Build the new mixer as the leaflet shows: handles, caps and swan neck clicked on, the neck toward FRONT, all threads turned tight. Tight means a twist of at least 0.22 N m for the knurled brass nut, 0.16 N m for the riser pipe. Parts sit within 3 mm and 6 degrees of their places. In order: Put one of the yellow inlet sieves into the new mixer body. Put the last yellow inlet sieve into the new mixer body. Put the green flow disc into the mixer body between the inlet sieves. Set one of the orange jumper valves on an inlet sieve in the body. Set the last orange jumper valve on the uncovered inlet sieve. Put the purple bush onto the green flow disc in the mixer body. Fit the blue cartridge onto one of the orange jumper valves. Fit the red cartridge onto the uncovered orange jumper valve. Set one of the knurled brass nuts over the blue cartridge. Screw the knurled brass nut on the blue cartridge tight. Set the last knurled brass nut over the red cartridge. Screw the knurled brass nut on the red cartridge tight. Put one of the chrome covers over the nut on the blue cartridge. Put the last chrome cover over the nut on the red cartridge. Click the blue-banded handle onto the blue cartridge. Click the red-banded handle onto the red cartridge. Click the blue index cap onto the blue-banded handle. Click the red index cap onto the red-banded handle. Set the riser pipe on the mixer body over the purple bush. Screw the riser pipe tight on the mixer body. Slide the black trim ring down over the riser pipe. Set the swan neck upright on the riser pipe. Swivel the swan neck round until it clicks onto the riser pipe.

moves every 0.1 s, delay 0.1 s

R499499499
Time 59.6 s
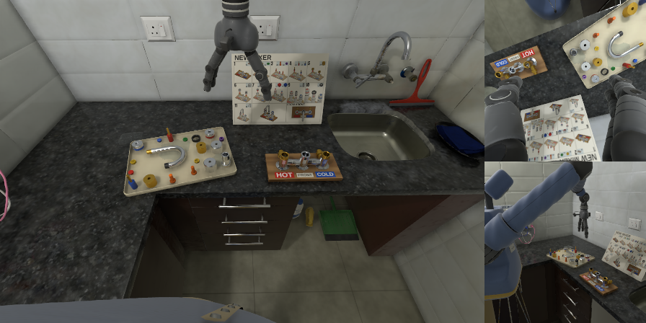C547 R493570393501600500406501534152t500408677i515590678m485590678e579461326 E521548

B501500504
B502500515
B503499529
B505498542
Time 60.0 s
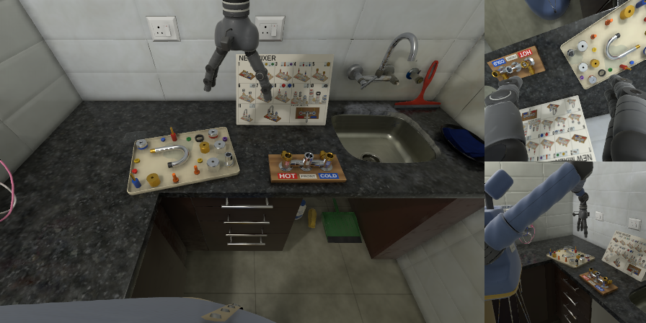C547 R493570393500600500406500534152t500408677i515590678m485590678e580462325 E521548

B507498554
B509498564
B509498570
B509498573
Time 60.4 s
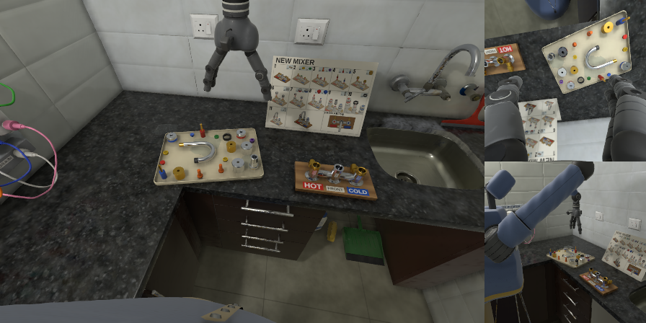C547 R493570393501600500406501534152t500408677i515590678m485590678e578462326 E521548

B510499573
B510499569
B508498562
B507498553
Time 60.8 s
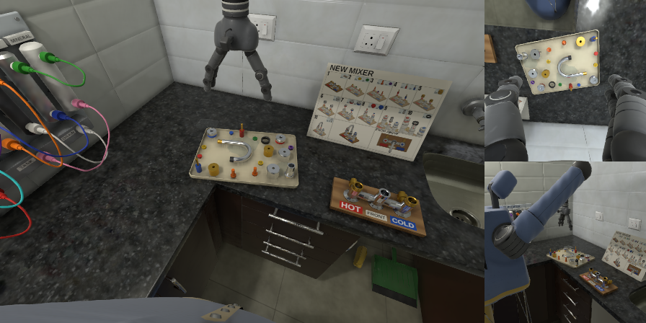C547 R493570393501600500406501534152t500408677i515590678m485590678e581461324 E521548

B505499542
B503499528
B502500513
hold
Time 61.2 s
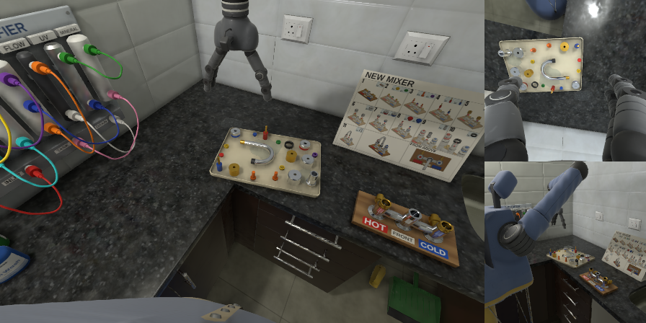C547 R493570392501600500406501534152t500408677i515590678m485590678e579461325 E521548

hold
hold
hold
hold
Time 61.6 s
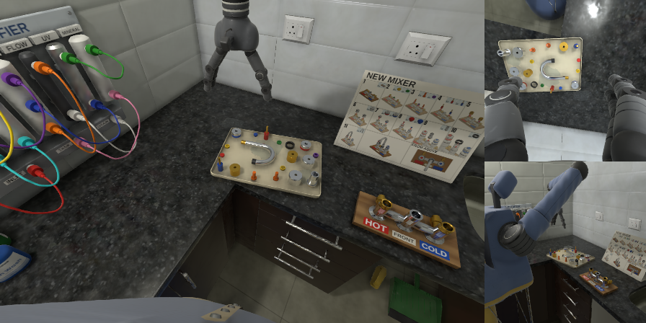C547 R493570393501600500406501534152t500408677i515590678m485590678e579461326 E521548

E494499
E473496
E443492
E417489
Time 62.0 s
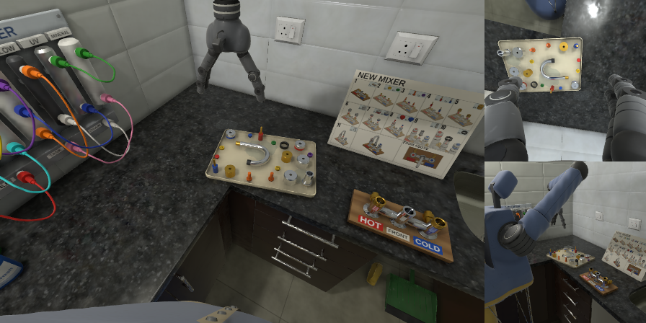C546 R484570392501600500404501528152t500408677i515590678m485590678e573462330 E517547

E408488
E422489
E451493
hold
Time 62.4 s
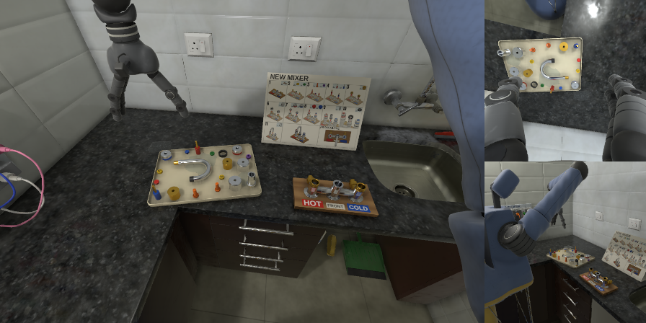C543 R430571376501600500400501493152t500408677i515590678m485590678e534462349 E497544

hold
hold
hold
hold
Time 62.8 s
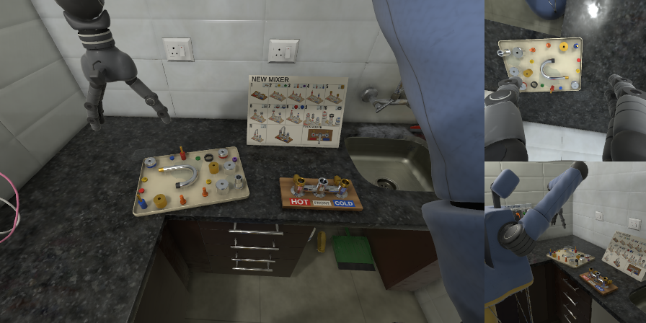C543 R423571372501600500401501488152t500408677i515590678m485590678e529463351 E494544

hold
R501499499500499500500t500506500i500494500m500494500
R503499500500497500500t500512500i500488500m500488500
R506499501500494500500t500511500i500489500m500489500
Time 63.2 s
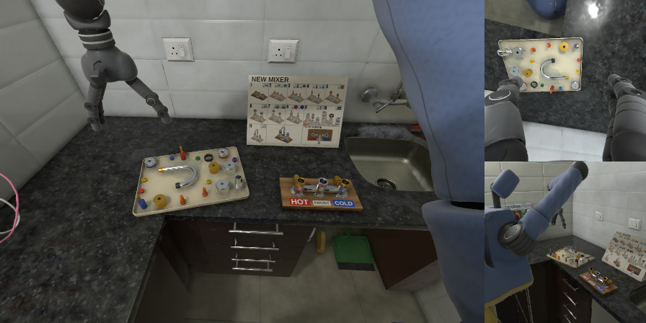C543 R423571372501600500401501486147t500414677i515584679m485584679e529462351 E494544

R508498502500492500500t500510499i500490499m500490499
R512498503500489500500t500507499i500489499m500489499
R516498504500486500500t500506500i500489500m500489500
R519498506501482500500t500506500i500488500m500488500
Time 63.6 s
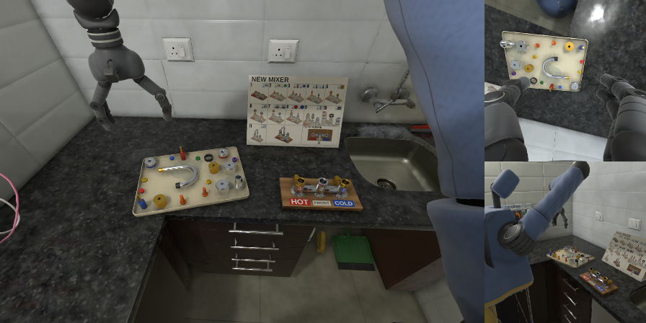C543 R427571374501600500404500473124t500425676i515571678m485571678e532461351 E494544

R522498507501480500500t500507500i500494500m500494500
R525498508500478499500t500508500i500495500m500495500e518490495
R527498509500475499500t500508500i500497500m500497500e519489493
R527497509500474500500t500500501i500496500m500496500e521490493
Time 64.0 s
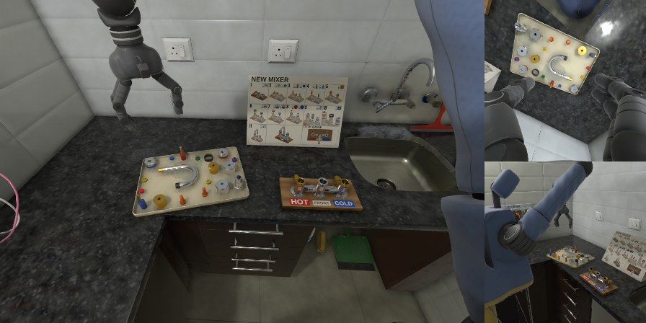C543 R439570378501600500420501440106t500434677i515563678m485563678e543456348 E494544

R528497509500474500500t500512501i500485500m500485500
R528497510500474500500t500503500i500499500m500499500
R528498509500474500500t500511499i500494500m500494500
R528498509500474500500t500497499i500507500m500507500
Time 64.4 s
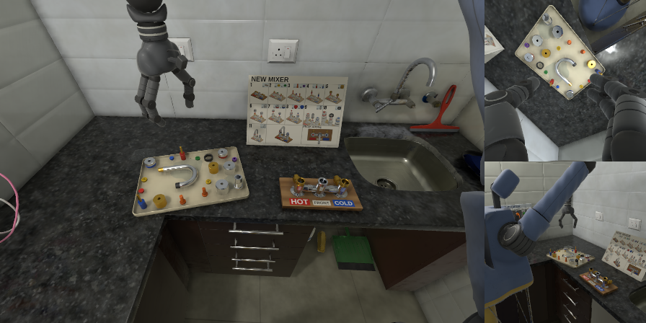C543 R452569383500600500450500414093t500441677i515556678m485556678e553452346 E494544

R528497509501475499500e517490491
R528497509501475499500e516489490
R527497508500475500500t500498500e516492491
R524498508500477500500
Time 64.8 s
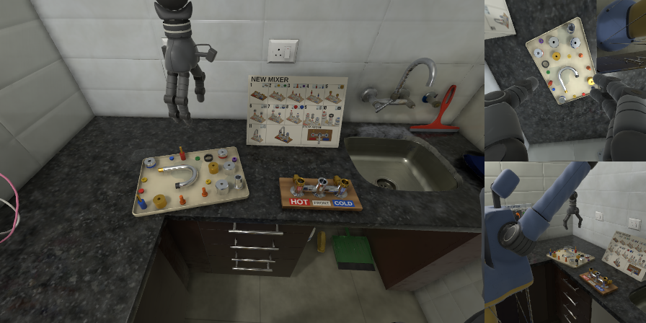C543 R463569387500600500481500402100t500438677i515560678m485560678e559449343 E494544

R522498508500480500500
R518497506500483499500
R515498504501486499500
R511499503501489500500
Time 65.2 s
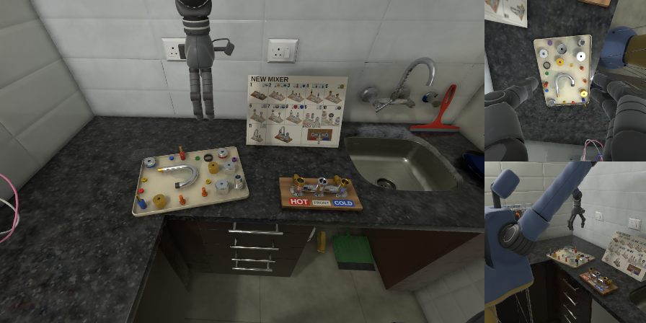C543 R473568391500600500513500401100t500438677i515561678m485561678e566446339 E494544

R508499502500492500500
R504499500500495500500
R501500499
R500500499
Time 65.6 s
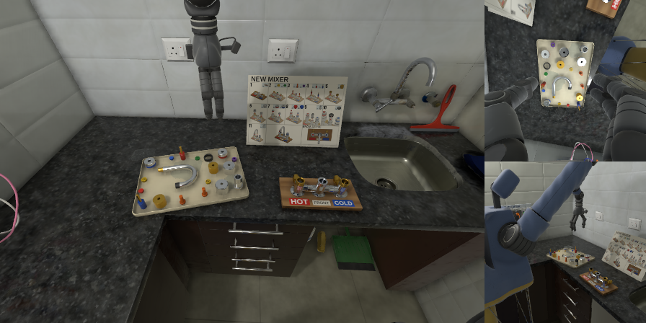C543 R475569392500600500521500402100t500438677i515561678m485561678e568445338 E494544

hold
hold
hold
hold
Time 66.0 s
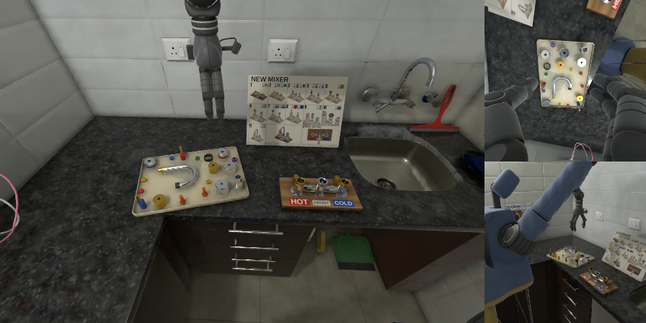C543 R475569392500600500521500402100t500438677i515561678m485561678e568445338 E494544

R498498498
R497498497
hold
hold
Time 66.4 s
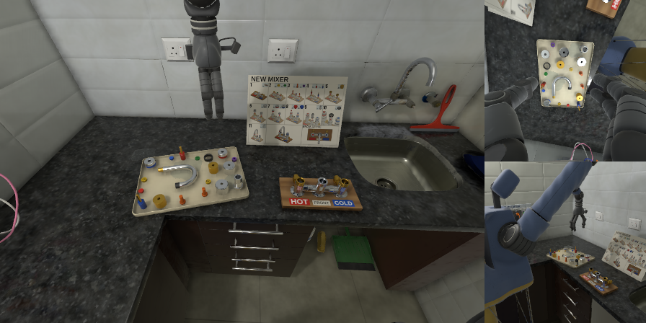C543 R475568392500600500521500402100t500438677i515561678m485561678e568445338 E494544

hold
hold
hold
hold
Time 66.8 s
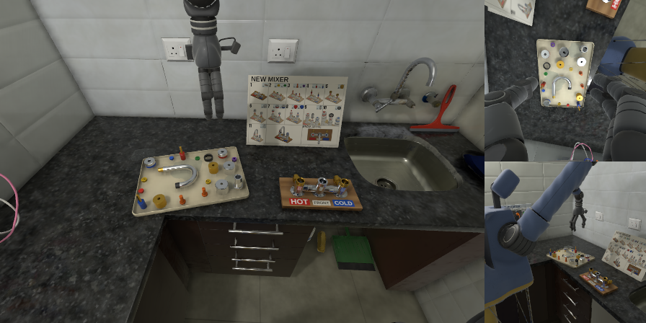C543 R475568392500600500521500402100t500438677i515561678m485561678e568445338 E494544

Rt500510500i500492500m500492500
R499501498500502500500t500513500i500488500m500488500
R498505498500505500500i500488500m500488500
R498508498500508500500t500506500i500488500m500488500
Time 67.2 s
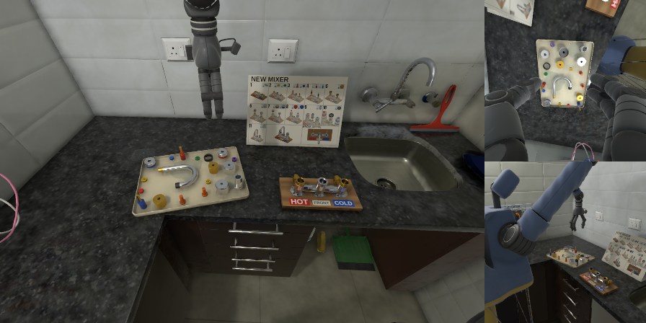C543 R475570391500600500517500402079t500449677i515551678m485551678e568446339 E494544

R497511497500510500500t500507500i500488500m500488500e498507508
R497513496500512500500t500511500i500488500m500488500
R496516496500515500500t500511500i500488500m500488500
R496519496500518500500t500512500i500488500m500488500
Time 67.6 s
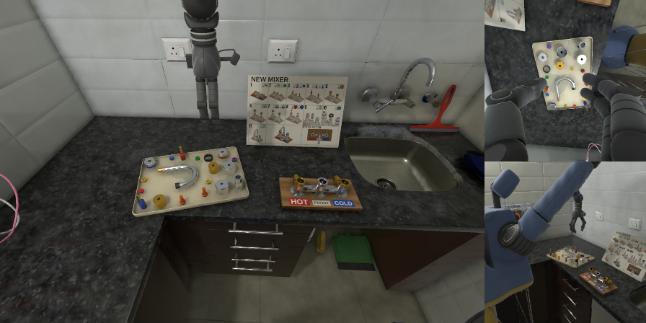C543 R474576390500600500499500400056t500459677i515537678m485537678e568450343 E494544

R496523495500521500500t500512500i500488500m500488500
R496525495500523500500t500513500i500488500m500488500
R495526495500524500500t500513500i500488500m500488500e498521518
R495526495500524500500t500512500i500494500m500494500e497520517
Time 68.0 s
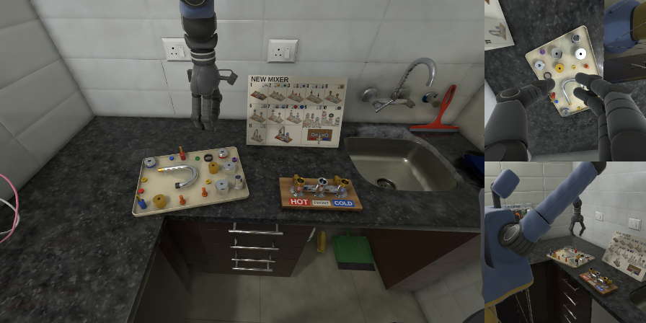C543 R472587389500600500466500406027t500474677i515523678m485523678e568458350 E494544

R495526494500524500500t500506500i500494500m500494500
R495527494500524500500t500503499i500497499m500497499
R495526495500524500500t500510496i500490497m500490497
R495526495500524500500t500504499i500497499m500497499e497523516
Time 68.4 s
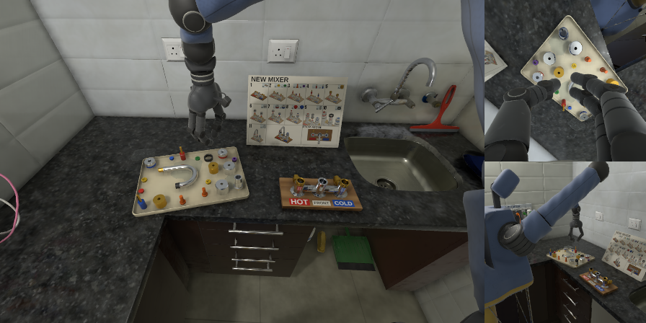C543 R471599387500600500434500425012t500482676i515517677m485517677e567468357 E494544

R496527495500524500500t500509497i500494498m500494498e497523515
R495527494500524500500t500496502i500503502m500503502e497524515
R495526495500524500500e497525515
R495526495500524500500e497525515
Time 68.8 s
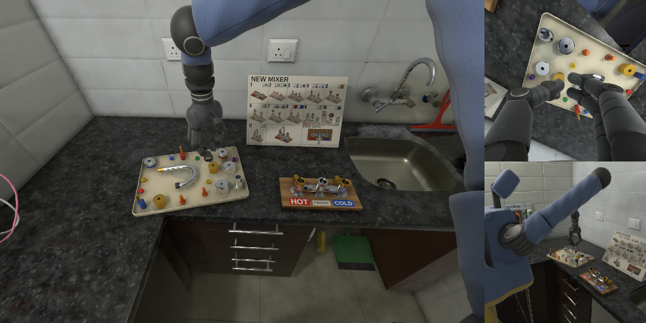C543 R469609385500600500414500449006t500486675i515514677m485514677e565474362 E494544

R495526495500524500500
R495525495500523500500i500501500m500501500
R496524495500520500500
R497521496501517500500
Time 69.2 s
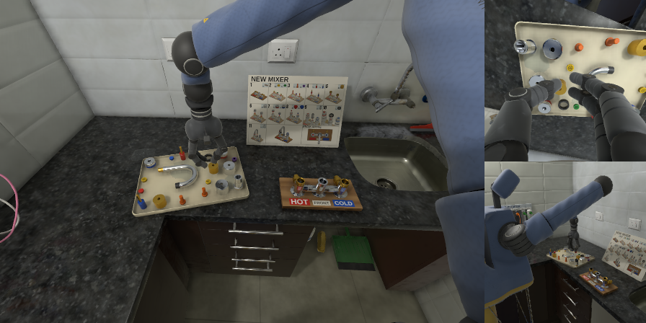C543 R468622384500600499401500485012t500482676i515517678m485517678e563487369 E494544

R497518497501513500500e497517508
R498516497500509500500e496513506
R498512498500505500500
R499510498500502500500
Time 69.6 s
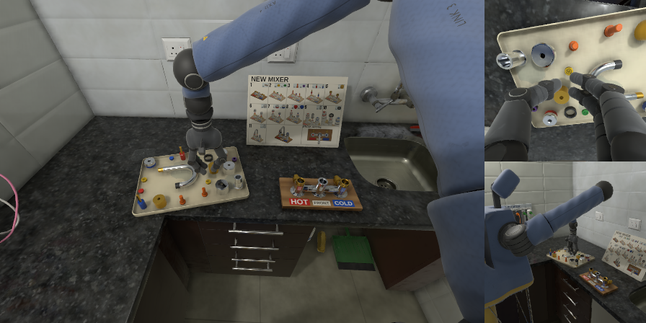C543 R467629383500600500400500499012t500482676i515517678m485517678e562492371 E494544

R499507498500501500500
R500505499
R499503499
R499502499
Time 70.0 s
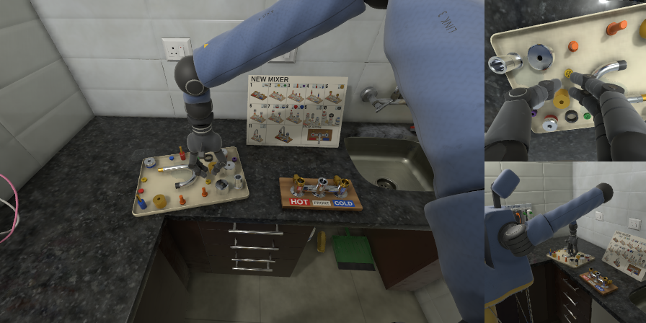C543 R467633383500600500400500501012t500482676i515517678m485517678e561495372 E494544

R499501499
hold
hold
hold
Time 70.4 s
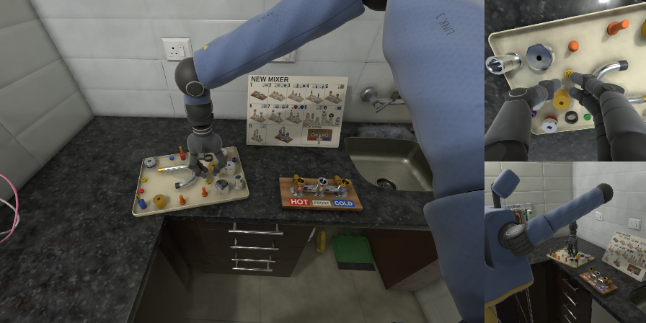C543 R467633383500600500400500501012t500482676i515517678m485517678e561495372 E494544

hold
hold
hold
R496502499
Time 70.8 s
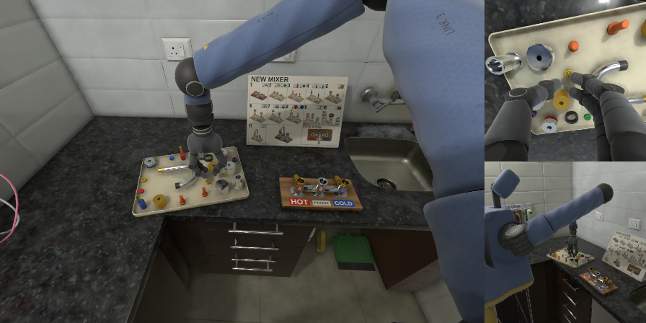C543 R467633383500600500400500501012t500482676i515517678m485517678e561495372 E494544

R493505498501501500500
R493510498
R495514498500500500500
R498513499
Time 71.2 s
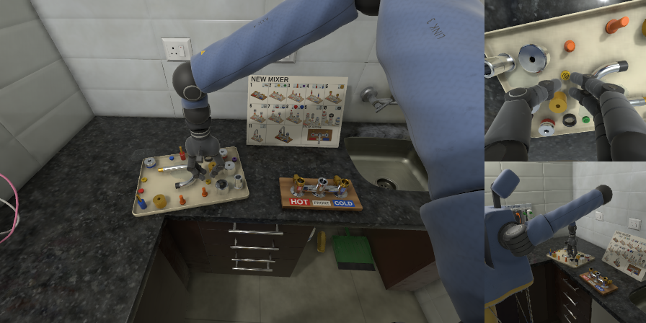C543 R465637383500600500400500502012t500482676i515517678m485517678e559497373 E494544

R499508499
R499503499
hold
R499499498
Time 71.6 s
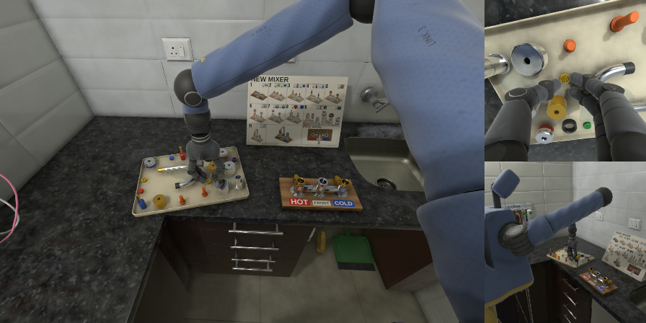C543 R465640383500600500400500501012t500482676i515517678m485517678e558501374 E494544

Rt500505500i500495500m500495500
R499499499
Rt500505500i500494500m500494500
Rt500505500i500494500m500494500
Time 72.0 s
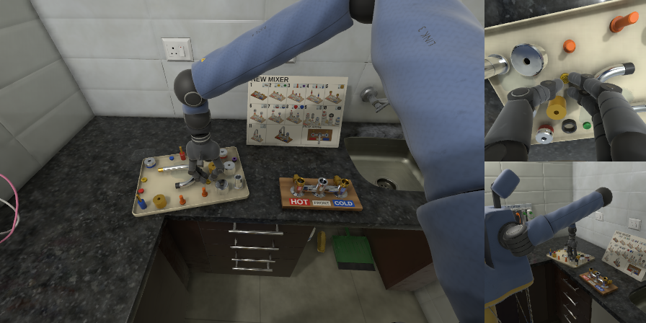C543 R465641383500600500400500501004t500486677i515513678m485513678e558501375 E494544

Rt500505500i500499500m500494500
Rt500501500i500498499m500499500
Rt500502499i500496498m500499499
Rt500504498i500494498m500497498
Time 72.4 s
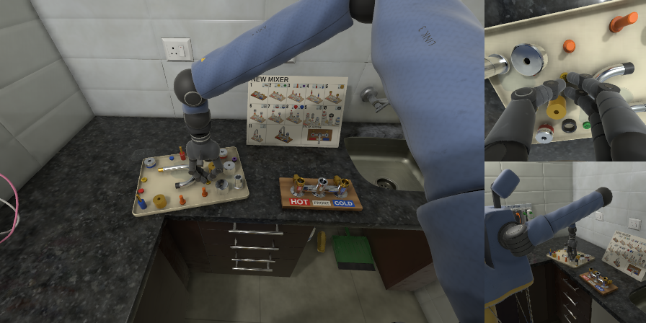C543 R464640383500600500400500501000t500489677i515512679m485509678e558501375 E494544

hold
hold
R499494499e500496499
R499487499e501491497
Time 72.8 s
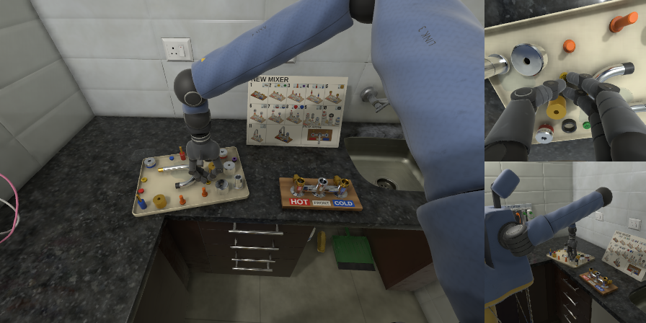C543 R465640383500600500400500501000t500490676i515511679m485506677e558500374 E494544

R499475499e505485494
R502466498e510481492
R510463497e517478490
R521468497e525480490
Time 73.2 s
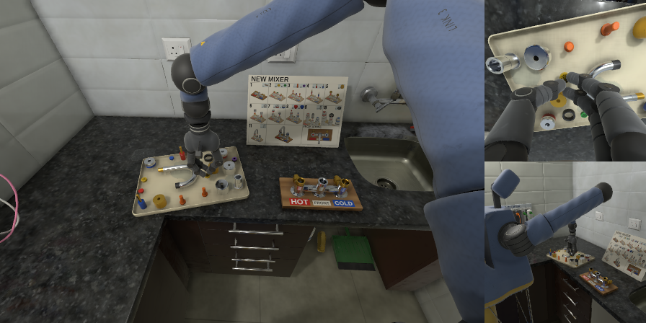C543 R467627382500600501400500501000t500490676i515511679m485506677e563491371 E494544

R537477495e538487490
R550486493e549490488
R558491491e556494486
R561490491e559495483
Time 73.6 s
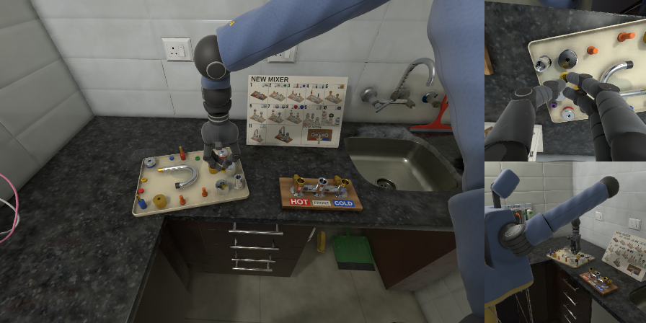C543 R483621380500600501400500501000t500490676i515511679m485506677e577486367 E494544

R562491491e560496480
R562490491500501499500e559497477
R563491490e559499473
R562490491e559501470
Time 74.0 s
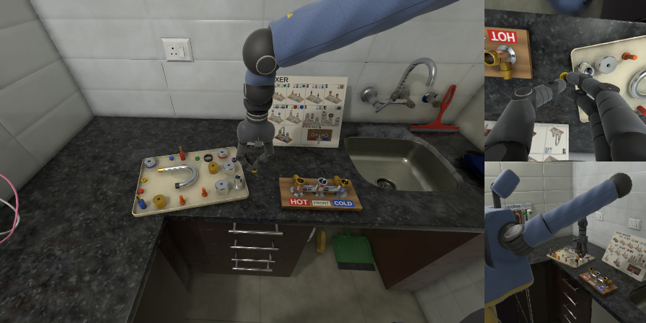C543 R514617377499600501400499502000t500490676i515511679m485506677e610484355 E494544

R563491491e558503467
R563490491e557504464
R564491491e555508462
R563490491499501499500e554509459
